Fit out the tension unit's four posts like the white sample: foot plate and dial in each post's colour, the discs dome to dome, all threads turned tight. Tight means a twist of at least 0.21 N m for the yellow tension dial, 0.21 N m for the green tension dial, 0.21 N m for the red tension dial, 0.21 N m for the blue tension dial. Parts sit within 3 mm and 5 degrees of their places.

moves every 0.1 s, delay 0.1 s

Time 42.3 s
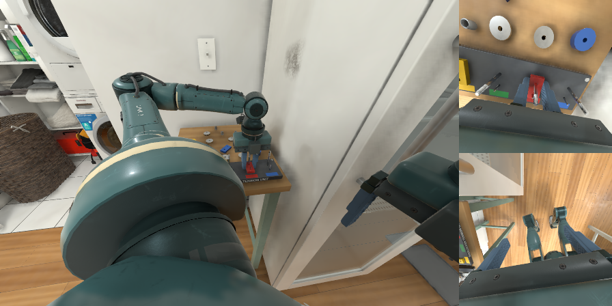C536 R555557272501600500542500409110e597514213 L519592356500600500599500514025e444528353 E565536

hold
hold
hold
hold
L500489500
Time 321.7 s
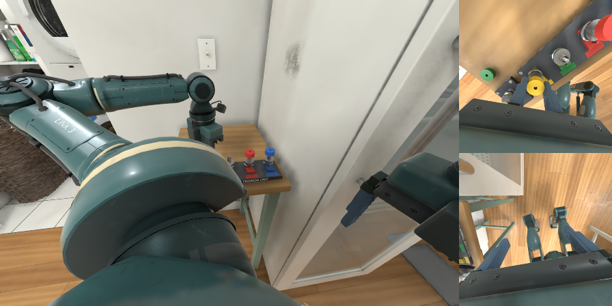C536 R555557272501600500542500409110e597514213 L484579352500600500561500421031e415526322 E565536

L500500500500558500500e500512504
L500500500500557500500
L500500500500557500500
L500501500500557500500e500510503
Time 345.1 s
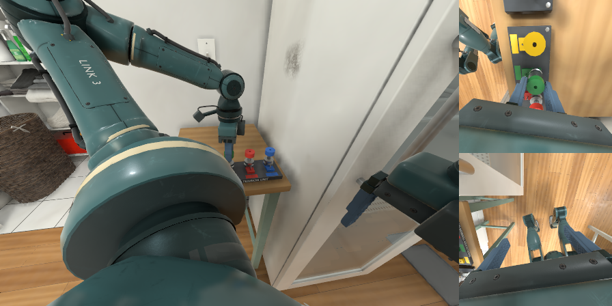C536 R555557272501600500542500409110e597514213 L502578355500600500511500599034e437495328 E565536

hold
L500500500500500500500
L500500500500503500500
L500500500500523500492
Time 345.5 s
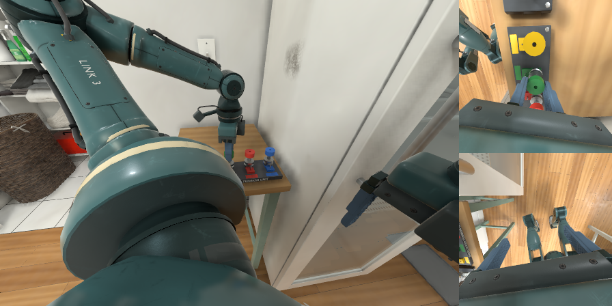C536 R555557272501600500542500409110e597514213 L502578354500600500512500599032e437495328 E565536

L500500500500544500500
L500500500500555500500
L500500500500557500500
L500500501500558500500
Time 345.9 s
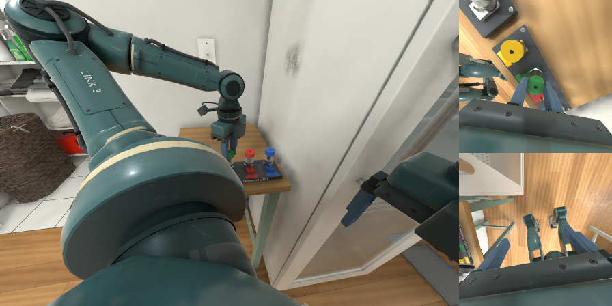C536 R555557272501600500542500409110e597514213 L502578354500600500567501574032e434501330 E565536

L500500501500557500500
L500500501500557500500
L500500501500557500500
L500500501500558500500
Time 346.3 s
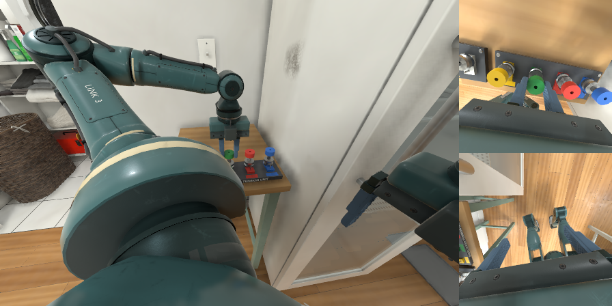C536 R555557272501600500542500409110e597514213 L501578354500600500600500501032e431508333 E565536

L500500501500558500500
L501500501500558500500
L501500501500557500500
L501500501500557500500
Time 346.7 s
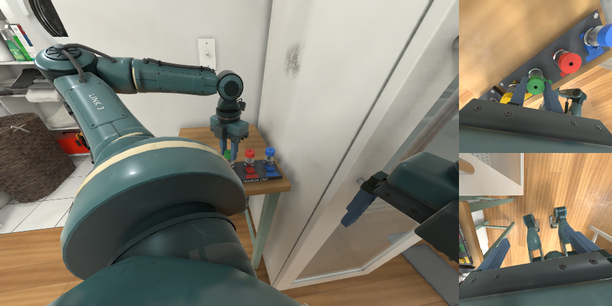C536 R555557272501600500542500409110e597514213 L501578354499600500568500427032e429514335 E565536

L501500501500557500500
L501500500500557499500
L501500500500558499500
L501500500500558500500
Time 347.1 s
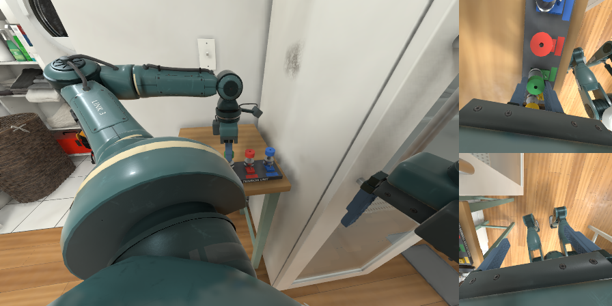C536 R555557272501600500542500409110e597514213 L501578355500600500493500400032e428519337 E565536

L501500500500558500500
L501500499500558500500
L501500499500557500500
L501500499499557500500
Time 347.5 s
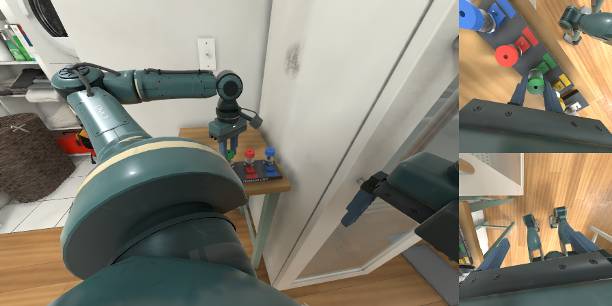C536 R555557272501600500542499409110e597514213 L501578355500600500421500438032e428522338 E565536

L501500499499558500500e500510504
L500500499500558500500
L500501498500558500500
L500501498500557500500
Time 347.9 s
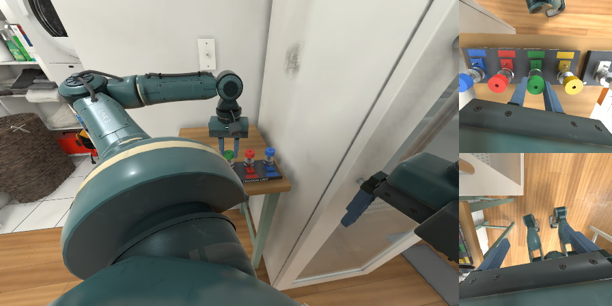C536 R555557272501600500542500409110e597514213 L502579355500600500401500517032e428526339 E565536

L499501498499557500500
L499501499499557500500
L499501499500554500500e501508502
L499501499500535500500
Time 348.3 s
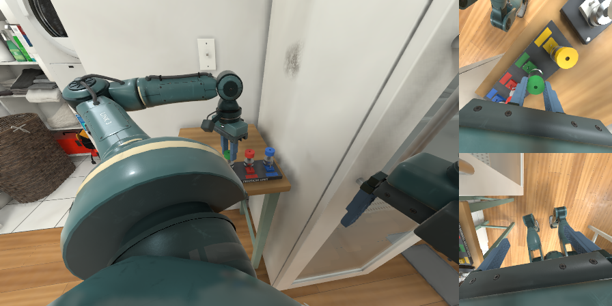C536 R555557272500600500542500409110e597514213 L502579355500600500444500583032e428528340 E565536

hold
hold
hold
L498501499500500500510
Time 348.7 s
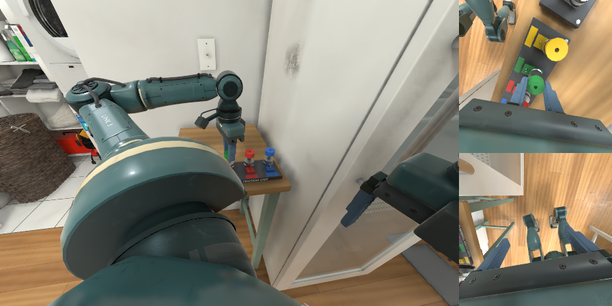C536 R555557272500600500542500409110e597514213 L502579355500600500463500593032e428530340 E565536

hold
L499500500
hold
L500500500499487500500
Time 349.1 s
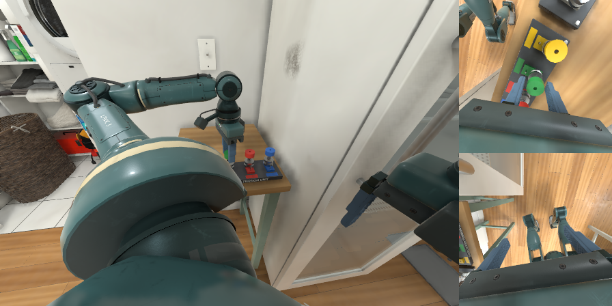C536 R555557272501600500542500409110e597514213 L502579355500600500463500593042e428530340 E565536

L500500500499465500500
L500500500500449501500
L500500500500444501500
L500500500500443500500
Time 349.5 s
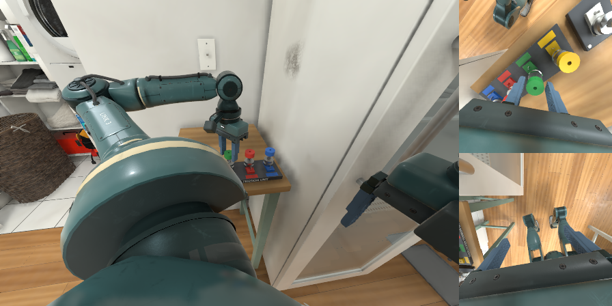C536 R555557272501600500542500409110e597514213 L502579354500600500422500563042e428528340 E565536

L500500500500442500500e499496498
L500500500500442500500
L500500500500443500500
L500499500500443500500
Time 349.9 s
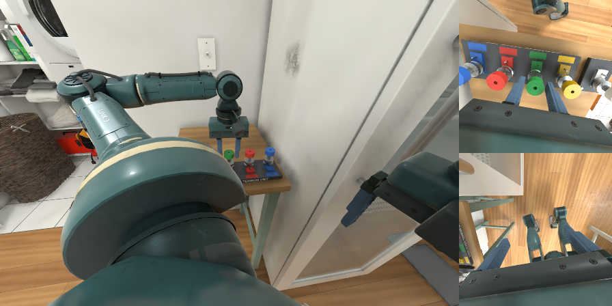C536 R555557272501600500542500409110e597514213 L501579355500600500401500485042e428526339 E565536

L501500500500443500500
L500500500500442500500e501495499
L500500500500442500500
L500500500500443500500
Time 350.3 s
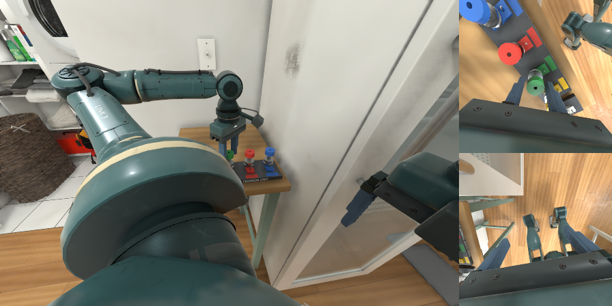C536 R555557272501600500542500409110e597514213 L501579354500600500444500417042e428523338 E565536

L500500500500443500500
L500500500500443500500
L500500500500442500500
L500500500499443500500
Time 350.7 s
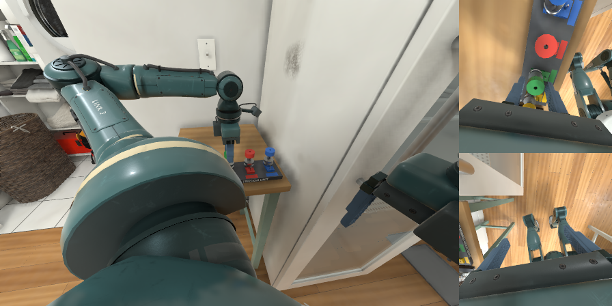C536 R555557272501600500542499409110e597514213 L501579355500600500523500403042e429519337 E565536

L501500500500443500500e502491497
L500500500500442500500
L500500500500442500500
L500499500500443500500
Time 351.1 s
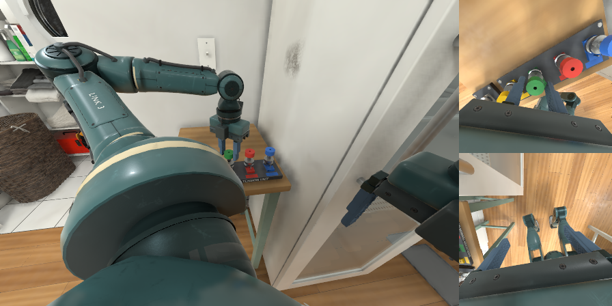C536 R555557272501600500542500409110e597514213 L502578355500600500588500452042e430514335 E565536

L501500500500443500500
L500500500500443499500
L500500500500442499500e503486494
L500500500500443500500
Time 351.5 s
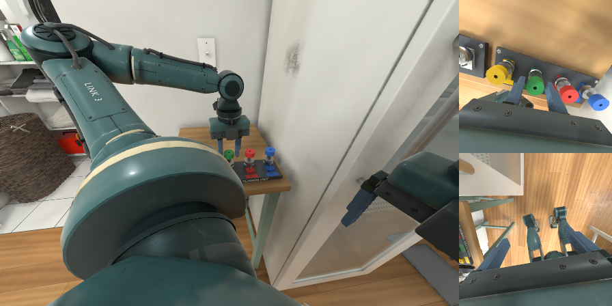C536 R555557272501600500542499409110e597514213 L501578354500600500595500532042e431507333 E565536

L501500500500443500500
L500500500500443500500
L500500499500442500500
L500500500500455500500
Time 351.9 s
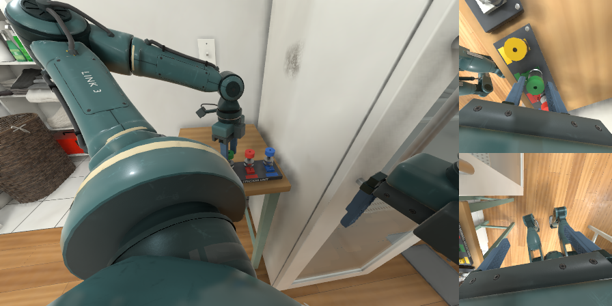C536 R555557272501600500542499409110e597514213 L501579355500600500541500591042e434501330 E565536

L500500500500477500500
hold
L500500500
hold
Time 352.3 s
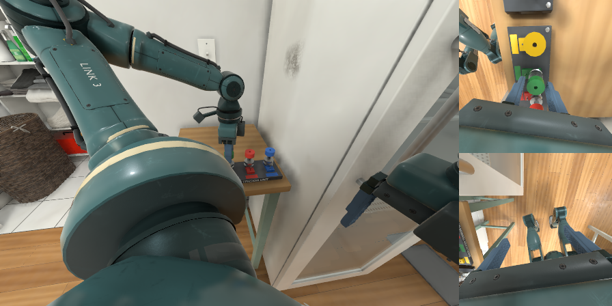C536 R555557272501600500542499409110e597514213 L502579354500600500511500599042e437497329 E565536

L500500500500500500492
hold
L500500500500500500492
L500500500500500500492
hold
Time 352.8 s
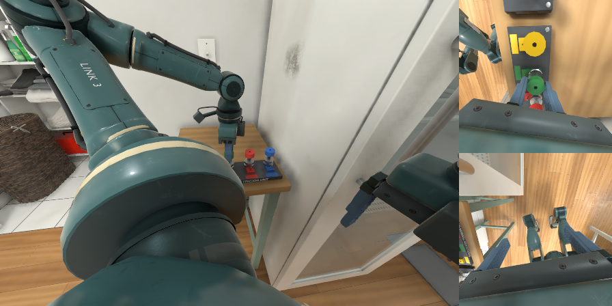C536 R555557272501600500542500409110e597514213 L502579354500600500511500599033e437497329 E565536

hold
L500500500500513500492
L500500500500535500500
L500500500500551500500
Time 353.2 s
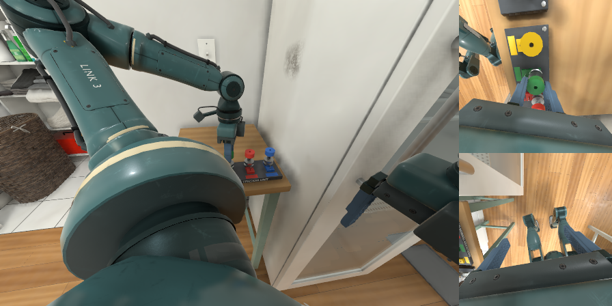C536 R555557272501600500542500409110e597514213 L502579354500600500524500597032e436497329 E565536

L500500500500556500500
L500500500500557500500
L500500501500558500500
L500500501500558500500
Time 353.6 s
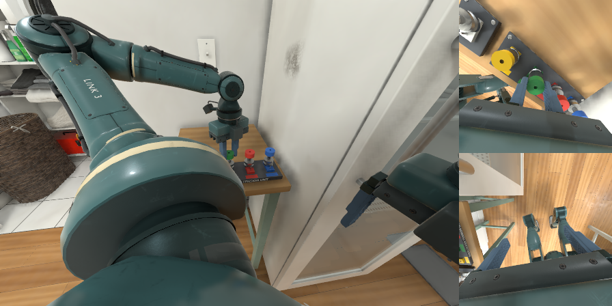C536 R555557272501600500542500409110e597514213 L502579354500600500587501550032e432505332 E565536

L500500501500557500500
L500500501500557500500
L500500501500557500500
L501500501500557500500
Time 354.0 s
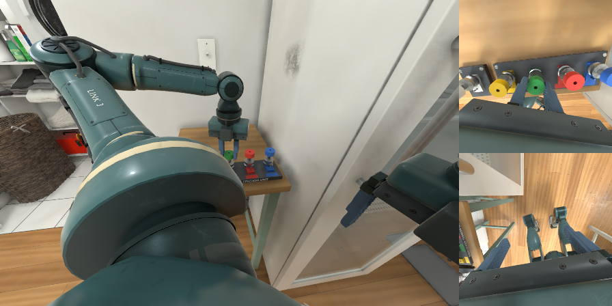C536 R555557272501600500542500409110e597514213 L501579354500600500595500470032e430512335 E565536

L501500501500558500500
L501500501500558500500
L501500501500557500500
L501500500500557500500
